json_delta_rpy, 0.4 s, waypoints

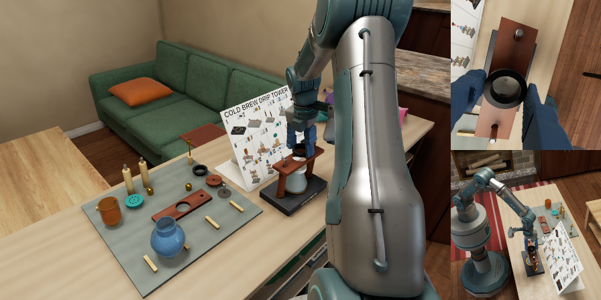R 515 -366 192, -10 -19 -98, -97 -20 14, 56. Base. Camera -33 223 713, 73 -39 -56, -47 -88 0

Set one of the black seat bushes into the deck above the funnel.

{"arm": {"position": {"x": 0.0, "y": 1.8, "z": 0.3}, "rotation": {"roll": 0.1, "pitch": 0.0, "yaw": 0.0}, "grip": 0.56}, "base": {"forward": 0.1, "left": -0.2, "turn_left": 0.0}}
